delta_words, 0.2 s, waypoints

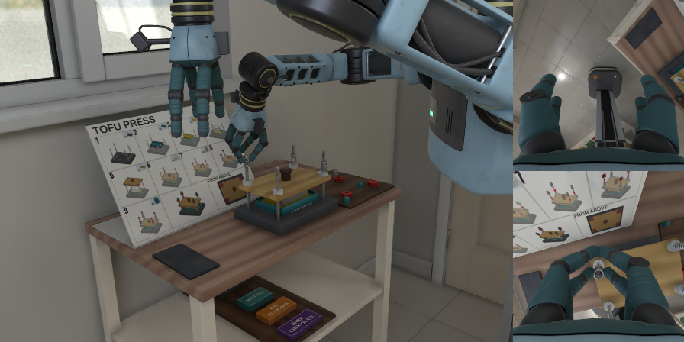R -44 318 1134, -20 92 33, 85 0 52, 0, tips 19 -6 131, 19 7 131, -19 14 131, -19 -14 131. L -89 142 705, 0 100 0, 10 0 99, 112, tips 19 66 131, 19 -66 131, -19 -66 131, -19 66 131. Base. Camera 489, -1 31 95, 100 3 0

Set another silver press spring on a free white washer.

R down 26 tipaway 0t500502500i500497499m500494498r500506498 L right 0 B500500500
